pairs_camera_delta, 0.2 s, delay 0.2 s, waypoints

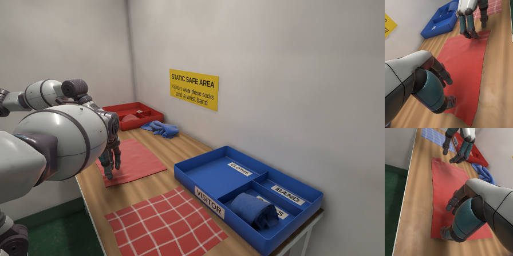R -302 156 782, -1 93 36, -15 -36 92, 43, tips 22 26 154, 30 89 155, 6 89 154. L -436 44 993, -1 93 35, -97 -10 24, 31, tips 22 -34 152, 30 -84 155, 6 -86 154. Base. Camera 477, 1 -93 -36

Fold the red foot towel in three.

R: position x=-1 y=-7 z=-5 rotation rx=+0.0 ry=-4.9 rz=-1.5 grip=-4 thumb thumb_x=+0 thumb_y=+2 thumb_z=+0 index index_x=+0 index_y=-2 index_z=+0 middle middle_x=+0 middle_y=-2 middle_z=+0 | L: position x=+76 y=-11 z=-29 rotation rx=+0.0 ry=+9.3 rz=+3.7 grip=+7 thumb thumb_x=+0 thumb_y=+5 thumb_z=+1 index index_x=+0 index_y=-4 index_z=+0 middle middle_x=+0 middle_y=-1 middle_z=+1 | base forward=+0 left=+0 turn_left=+0.0
